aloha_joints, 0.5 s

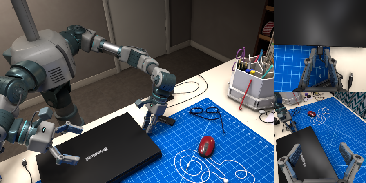R joints 2 56 39 139 -97 85 8, 398 -353 231, 74 37 -56, 43 -90 -2, 96. L joints 70 8 -64 70 -91 93 -72, 495 -70 34, -30 -37 -88, -77 64 -1, 20. Torso joints 362. Camera 745 -662 721, -33 72 -61, 93 34 -11
[1.230, 0.138, -1.122, 1.229, -1.592, 1.631, -1.253, 0.21, 0.042, 0.980, 0.678, 2.420, -1.697, 1.478, 0.146, 1.00, 0.362]

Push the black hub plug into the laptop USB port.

[1.249, 0.138, -1.114, 1.232, -1.580, 1.648, -1.240, 0.31, 0.041, 0.978, 0.680, 2.419, -1.696, 1.479, 0.143, 1.00, 0.362]
